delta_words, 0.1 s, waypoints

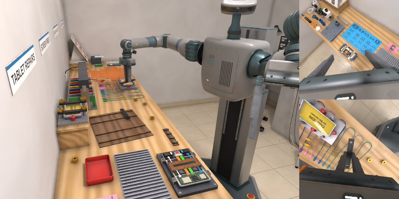R -157 499 1561, 1 100 -1, 72 -1 -70, 21. L 294 258 395, -19 88 -44, -91 0 41, 128. Base. Camera 1361, 0 39 92, 100 -1 0

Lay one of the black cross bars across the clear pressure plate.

R left 10 away 110 tipaway 1 cw 19 close 9 L right 0 B500500500
